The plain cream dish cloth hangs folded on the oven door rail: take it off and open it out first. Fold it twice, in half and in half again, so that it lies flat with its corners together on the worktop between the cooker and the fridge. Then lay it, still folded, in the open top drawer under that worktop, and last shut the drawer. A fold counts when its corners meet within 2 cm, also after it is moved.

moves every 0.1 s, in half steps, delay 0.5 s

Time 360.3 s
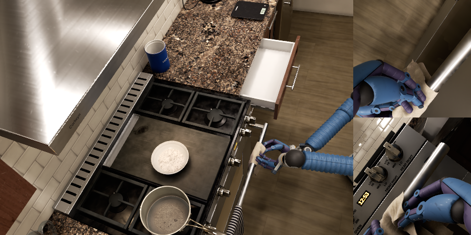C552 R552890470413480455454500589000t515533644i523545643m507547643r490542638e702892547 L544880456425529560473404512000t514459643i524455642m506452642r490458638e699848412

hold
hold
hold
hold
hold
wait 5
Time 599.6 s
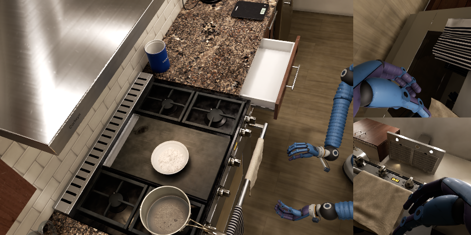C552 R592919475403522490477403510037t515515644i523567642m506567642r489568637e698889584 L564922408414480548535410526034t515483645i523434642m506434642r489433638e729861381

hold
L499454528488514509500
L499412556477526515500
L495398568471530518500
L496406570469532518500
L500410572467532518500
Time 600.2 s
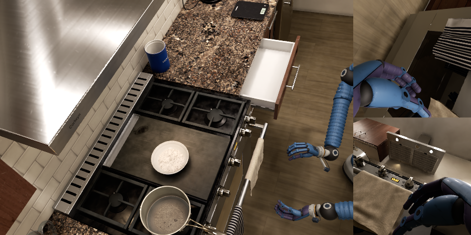C552 R592918476403522490477403510037t515515644i523567642m506567642r489568637e698889584 L564922408414480548535410526034t515483645i523434642m506434642r489433638e729861381

L504410572467532520500
L508414570465532520500
L511420568463532520500e481470489
L513422563463532522500e479466489
L517430565463530522500e480466491
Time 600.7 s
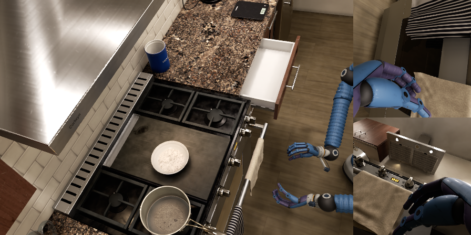C552 R592918476403522490477403510037t515515644i523567642m506567642r489568637e698888584 L563902425431484571554423535034t515483645i523434642m506434642r489433638e727854375

L517436561463528520500e478462491
L519442557461528520500e476458491
L521450553461528520500e474454491
L519454551459526522500e472450493
L517460549459524522500e470446496
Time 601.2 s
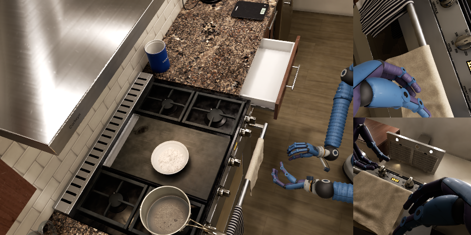C552 R592918476403522490477403510037t515515644i523567642m506567642r489568637e698888584 L567882444456501590577449538034t515483645i523434642m506434642r489433638e722843368

L514464547459522520500e468442500
L512470545457522520500e466444506
L510476542457522520500e466448510
L506484538457520518500
L502488536457518518500
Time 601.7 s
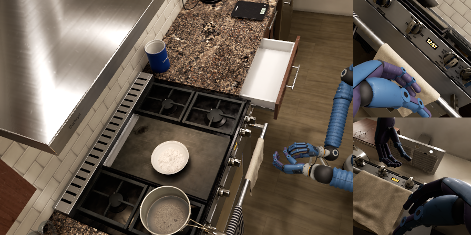C552 R592918476403522490477403510037t515515644i523567642m506567642r489568637e698888584 L572870459477529593593479530034t515483645i523434642m506434642r489433638e715827363

L496490534455516518500
L492496530453516518500
L485496529453516518500
L481500525455514518500
L477500523453512518500
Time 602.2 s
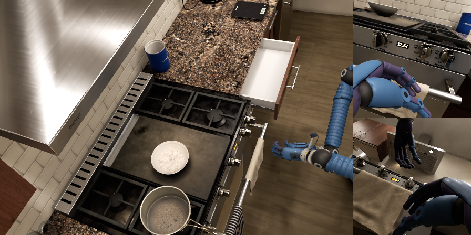C552 R592919476403522490477403510037t515515644i523567642m506567642r489568637e698889584 L574867469485560578599506514034t515483645i523434642m506434642r489433638e707812364

L475500521453510516500e458470548
L473496521453510516500e457466552
L469494520451508517500e459468556
L469492520451508517500e457468560
L467486518451506517500
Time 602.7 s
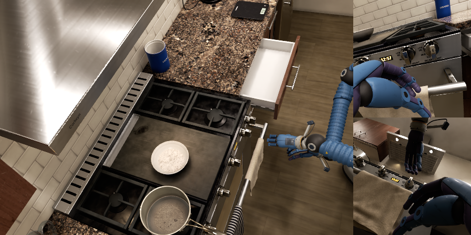C552 R592918476403522490477403510037t515515644i523567642m506567642r489568637e698889584 L570869474482585549597524493034t515483645i523434642m506434642r489433638e699805372

L469482518451504517500
L471478518455504514500
L482484509470502510500
L496492502
hold
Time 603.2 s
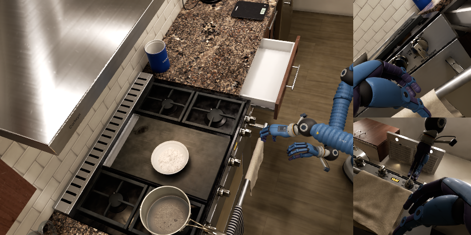C552 R592918476403522490477403510037t515515644i523567642m506567642r489568637e698888584 L562869478472595513591531474034t515483645i523434642m506434642r489433638e688797385

R502496498
hold
hold
L504498498
L504500498
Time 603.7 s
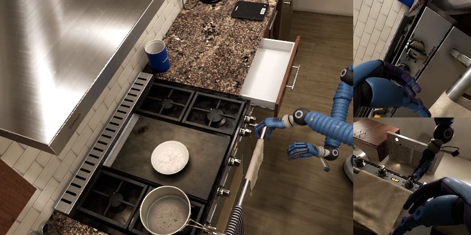C552 R592919476403522490477403510037t515515644i523567642m506567642r489568637e698889584 L555866479462591484588530462034t515483645i523434642m506434642r489433638e682791396

R502496500
hold
hold
hold
L496514502498500496500
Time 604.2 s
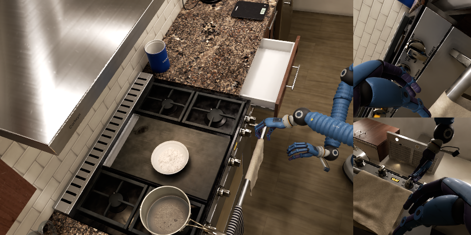C552 R592918476403522490477403510037t515515644i523567642m506567642r489568637e698889584 L555866479462591484588530462034t515483645i523434642m506434642r489433638e682791396

L490532505498500494500e488510535
L488540507498500494500e488514539
L488536505498500496500e490516537
L494520504e493514526
L500502498500500500500e497508512
R502496498 Le498506506
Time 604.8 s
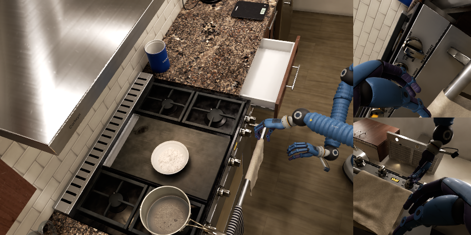C552 R592918476403522490477403510037t515515644i523567642m506567642r489568637e698889584 L554869480464592484588528462034t515483645i523434642m506434642r489433638e681791397

hold
L500496500
L496502502
L494508504
L490510507
